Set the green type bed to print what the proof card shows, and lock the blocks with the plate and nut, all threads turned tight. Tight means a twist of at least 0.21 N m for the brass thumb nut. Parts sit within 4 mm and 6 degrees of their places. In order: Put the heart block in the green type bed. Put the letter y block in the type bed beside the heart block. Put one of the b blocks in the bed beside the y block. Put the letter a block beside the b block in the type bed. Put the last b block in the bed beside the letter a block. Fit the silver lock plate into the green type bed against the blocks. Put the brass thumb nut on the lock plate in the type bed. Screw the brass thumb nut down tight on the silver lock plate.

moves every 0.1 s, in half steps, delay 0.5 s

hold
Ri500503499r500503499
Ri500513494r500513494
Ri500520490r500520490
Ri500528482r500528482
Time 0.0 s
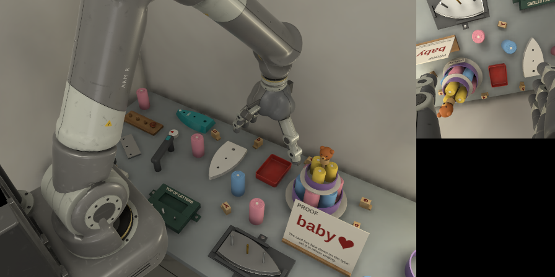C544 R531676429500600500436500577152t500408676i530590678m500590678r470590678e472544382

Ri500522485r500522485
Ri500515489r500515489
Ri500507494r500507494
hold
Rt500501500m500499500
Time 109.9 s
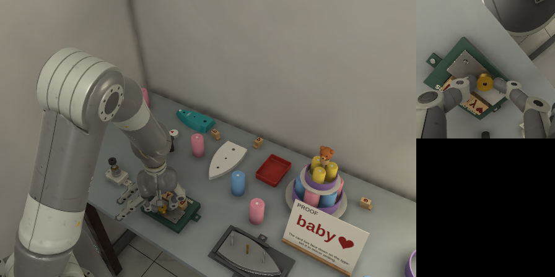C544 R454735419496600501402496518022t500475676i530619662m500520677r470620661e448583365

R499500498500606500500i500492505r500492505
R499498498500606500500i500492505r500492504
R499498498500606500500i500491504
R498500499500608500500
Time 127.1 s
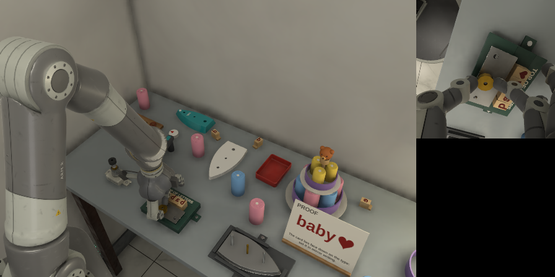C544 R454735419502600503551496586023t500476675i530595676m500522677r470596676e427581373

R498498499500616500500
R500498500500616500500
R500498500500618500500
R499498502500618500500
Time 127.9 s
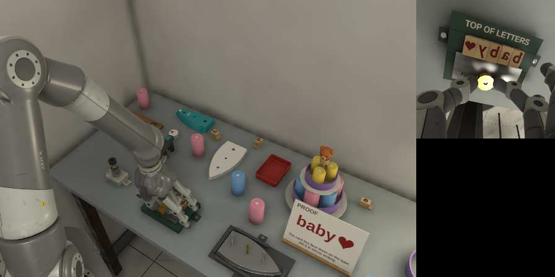C544 R454735419503600498575496434023t500475675i530595676m500521677r470595676e411585381

R500494500500468500500t500498500m500502500
R500494500500428500500t500497500m500503500
R500496500500412500500t500496500m500503500
R500498500500410500500t500503500i500530481m500501500r500530481
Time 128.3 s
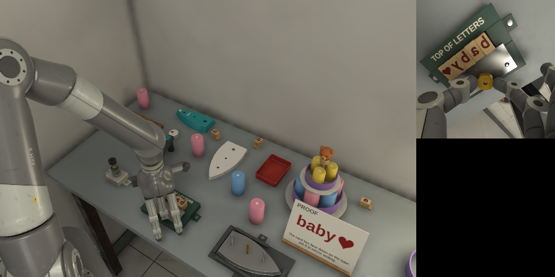C544 R454735419500600496513496401023t500475675i530595676m500521678r470595676e404588386

R499502498500410500500t500503499i500529481m500496499r500529481
R499506498500414500500t500502500i500524483m500498500r500524483
R500504500500446500500t500502499i500509493m500497499
R500502500500482500500t500507498i500498502m500489497r500498502
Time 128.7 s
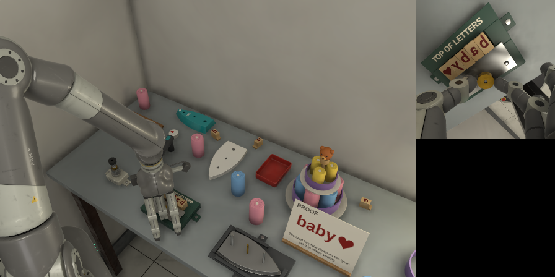C544 R454734419501600497542496409029t500473676i530595676m500525678r470595676e408586383

Rt500512496i500493506m500481493r500493506
Rt500513496m500479493
R500500500500506500500t500513496i500492506m500479492r500492506
R502500501500538500500i500492506r500492506
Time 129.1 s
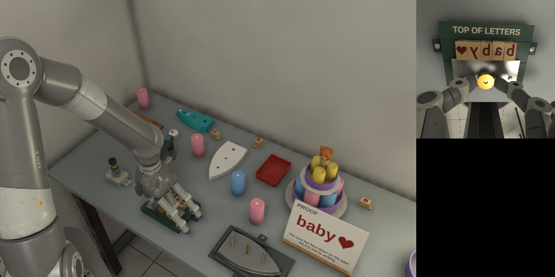C544 R454735419503600498589496455027t500474675i530624657m500524678r470623658e413584380

R504498501500578500500i500492505r500492505
R504500501500598500500i500492505r500492505e464516523
R504500501500598500500t500511496m500484494
R504498499500564500500t500504499i500501500m500494498r500501500
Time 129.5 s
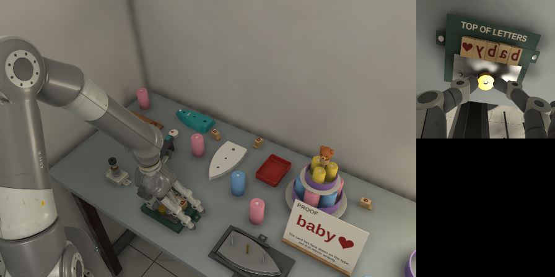C544 R454735419504600498589496455023t500476675i530617663m500522677r470616664e413584380

R504498499500518500500t500499500i500505497m500501500r500505497
R504496499501464498500t500498500m500502500
R502494499501418498500t500497500m500503500
R501492498500396500500t500496500m500504500
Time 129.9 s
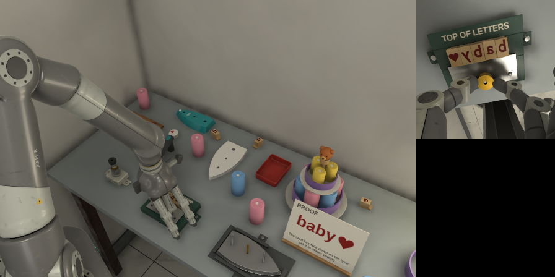C544 R454735419501600496551496414022t500476675i530608669m500522677r470608669e407587384

R501492498499392502500t500495500i500506496m500505500r500506496
R500494500499392502500i500509493m500505500r500509493
R500498500500392500500t500497500i500509493r500509493
R499500498500394500500i500507494r500507494
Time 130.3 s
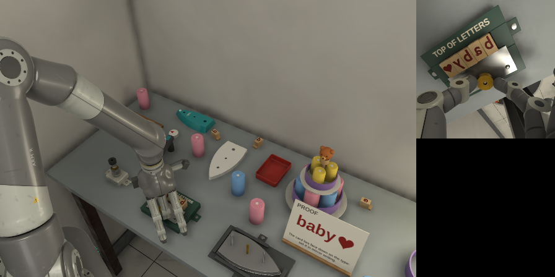C544 R454734419502600497552496415026t500474676i530612667m500523677r470612667e409585382

R499500498500394500500
R500500500500394500500
R500498500499394502500i500502498
R502498499499394502500i500501499r500501499
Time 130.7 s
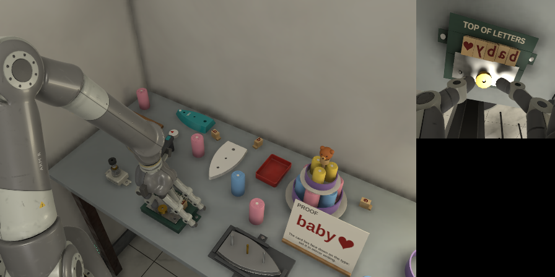C544 R454733419504600499600496491037t500469676i530620661m500529677r470620661e417582376

R502500499500394500500
R501500498500396500500
R500500500499398502500
R502500501499398502500e523502492
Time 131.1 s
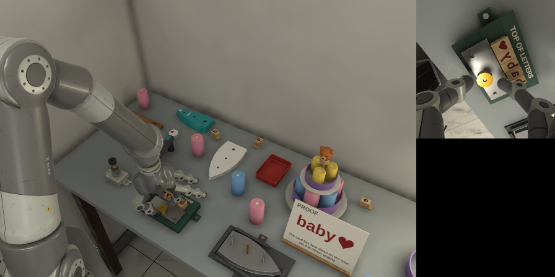C544 R454733419503600502574496567039t500468676i530624658m500530677r470624658e424580372

R502500501500396500500
R500502500500394500500
R500506500499394502500
R502510501499394502500
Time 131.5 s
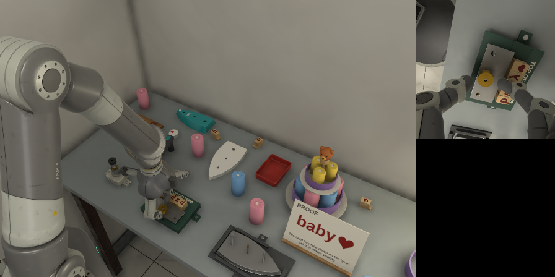C544 R454733418501600503503497600039t500468676i530624657m500530677r470624657e431580369

R500510500500396500500
R500504500502430501500
R500500500502474501500
R500500500500496500500
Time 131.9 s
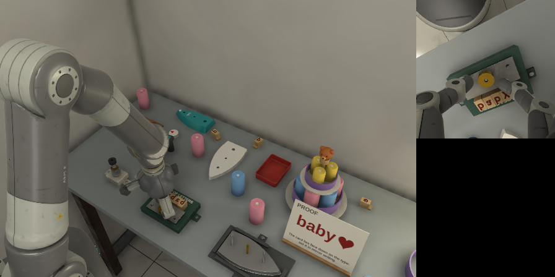C544 R454733419498600503437497578039t500468676i530624657m500530677r470625657e436581368

hold
hold
R498500499500504500500
R496500501500506500500t500502500m500499500
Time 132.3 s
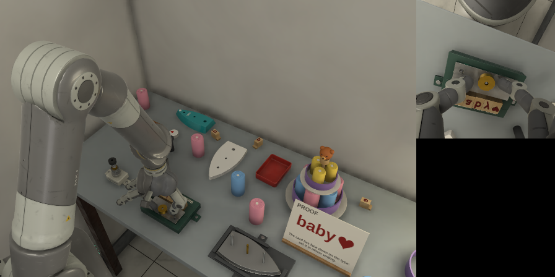C544 R455735419497600501404496527039t500468676i530624657m500530677r470625657e441582367

Rt500505500m500496500
hold
Rt500504500
Rt500504500m500496500
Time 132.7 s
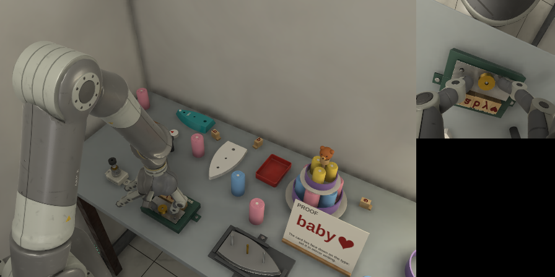C544 R454735419497600501404496527039t500468676i530624657m500530677r470625657e441582368

Rt500504500
R500500500499500502500t500504500m500497500
Rt500499500m500497501
Rt500499500m500497501
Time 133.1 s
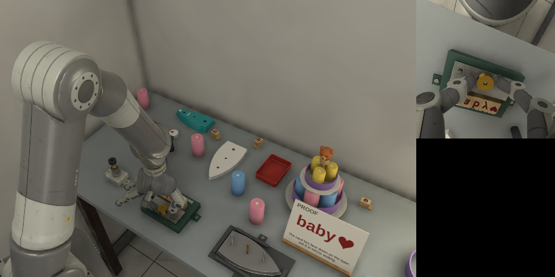C544 R454735419497600501404496529031t500472676i530624657m500526677r470625657e441582368

Rt500502500m500498500
Rt500512496i500496504m500486494r500496504
R501500498500502500500t500521492i500493506m500473487r500493506
R501500498500532500500t500524490i500493506m500467484r500493506
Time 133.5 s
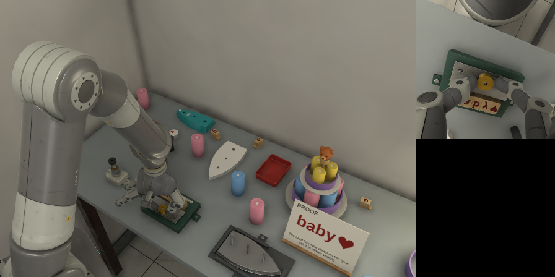C544 R454735419496600501404496529025t500475676i530624657m500523678r470625657e441582368

R498500499500568500500i500492506r500492506
R498498499500586500500t500523490i500492506m500467484r500492506
R498498499500590500500i500492506r500492506
R498498499498592499500i500492505r500492505
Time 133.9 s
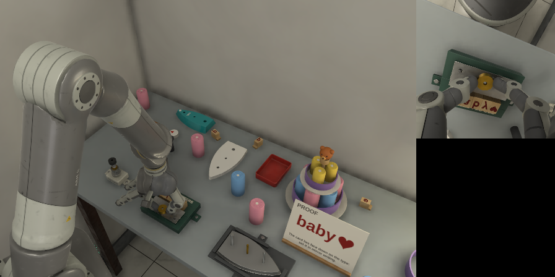C544 R454735419496600501405496529022t500476675i530622660m500521677r470622660e441582368

R498498499498592499500t500523491i500492505r500492505
R498498499500592500500i500493504r500493504
R499498498501588498500i500492504r500492504e468496511
R498498499501558498500
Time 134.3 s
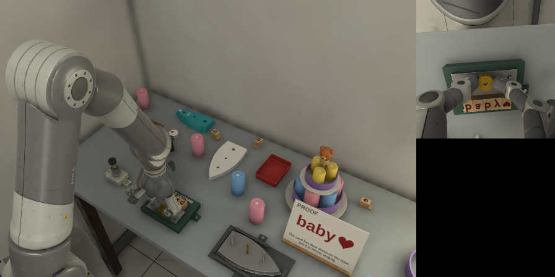C544 R454735419497600503438496578021t500477675i530612667m500521677r470612667e437581369

R498500499500522500500i500494503r500494503
Ri500494503r500494503
R500498500
R500498500500502500500
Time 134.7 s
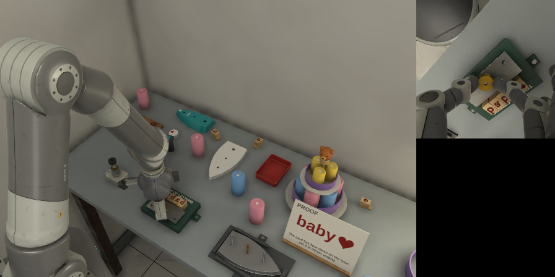C544 R454735419500600504502496600020t500477675i530603672m500521677r470603672e431581371

R500498500500524500500
R501498502500552500500
R501500502500564500500
R501498502500566500500
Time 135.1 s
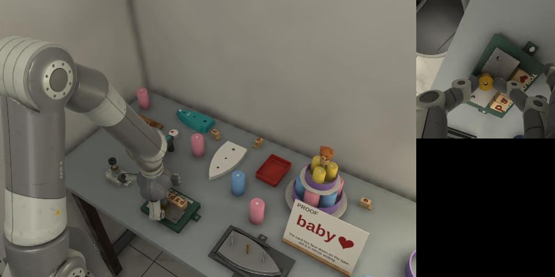C544 R454735419500600504511496599021t500477675i530595676m500521677r470596676e430581372

R501498502500546500500
hold
hold
R501500502501536498500
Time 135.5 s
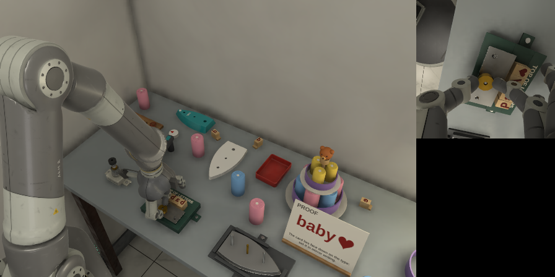C544 R454735419501600503541496591021t500477675i530595676m500521677r470595676e427581373

R501500502501566498500
R501498502500550500500
hold
hold
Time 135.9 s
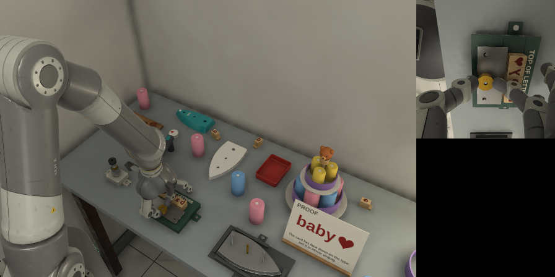C544 R454735419502600503561497579021t500477676i530595676m500521677r470595676e426581374

R505500497501502498500
hold
hold
Rt500518493m500474489
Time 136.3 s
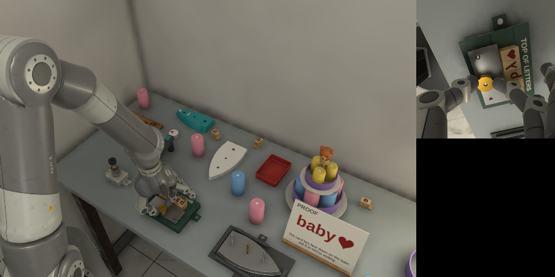C544 R453735419502600502580497559021t500477676i530595676m500521677r470595676e423581375

Rt500506498m500491497
Rt500499500m500501500
Rt500498500m500502500
Rt500498500m500503500
Rt500497500m500504500
Rt500494500i500514492m500506500r500514492
Rt500494499i500519489r500519489
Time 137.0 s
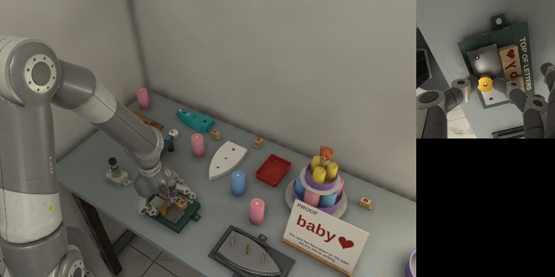C544 R454735419503600502581496559024t500475676i530595676m500522678r470595676e423581375

Ri500520488m500504500r500520488
Rt500499500i500517488m500504501r500517488
R499498502i500512491m500504501r500512491
R501488502i500508493m500504501
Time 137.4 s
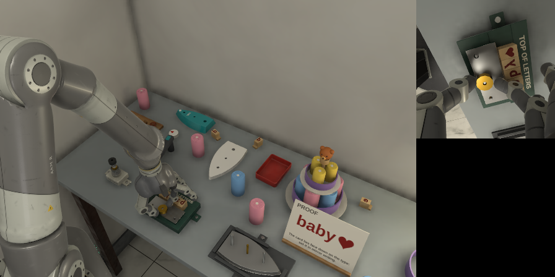C544 R454735419503600502581496558030t500472676i530595676m500525678r470595676e423581375

R502474501m500505501r500504496
R500454500i500502498m500503501
R499440498t500496500m500504500
R500426500t500487500m500511500
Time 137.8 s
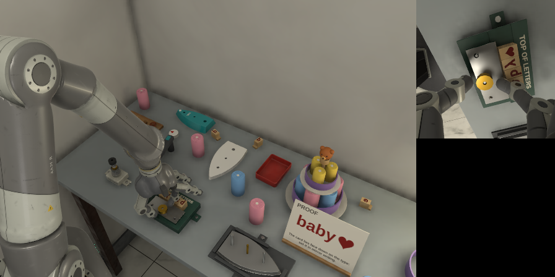C544 R454734419503600502581496559037t500467676i530620661m500528678r470620661e422581375

R500418500t500485500m500513500
R500414500
R500416500
R500424500
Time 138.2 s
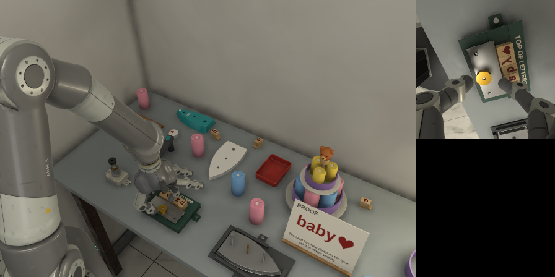C544 R454725419503600503581496559042t500467676i530625657m500532679r470624657e421578366

R501434502
R499450502
R499466502
R500484500
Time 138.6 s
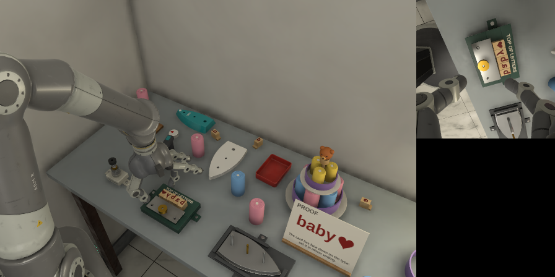C544 R454707419503600503581495559067t500454676i530625657m500544679r470624657e419573350

hold
hold
hold
hold
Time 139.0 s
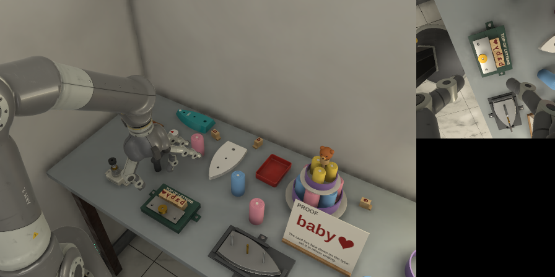C544 R454696419503600503581496559069t500453676i530625657m500545679r470624657e419572341

hold
hold
hold
hold
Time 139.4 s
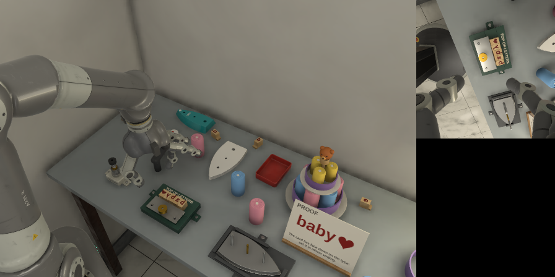C544 R454695419503600502581496559069t500453676i530625657m500545679r470624657e419572341

hold
hold
hold
hold
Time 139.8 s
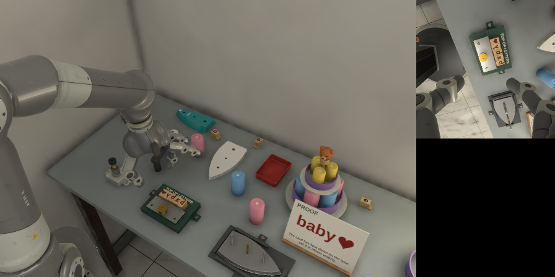C544 R454695419503600502581496559069t500453676i530625657m500545679r470624657e419572341

hold
hold
hold
hold
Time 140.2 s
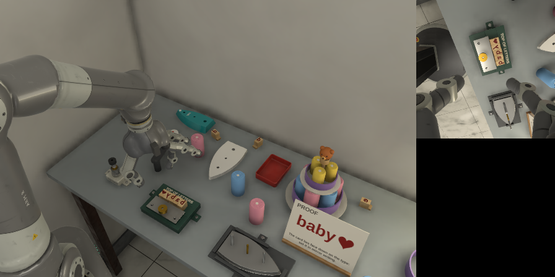C544 R454695419503600502581496559069t500453676i530625657m500545679r470624657e419572341

done
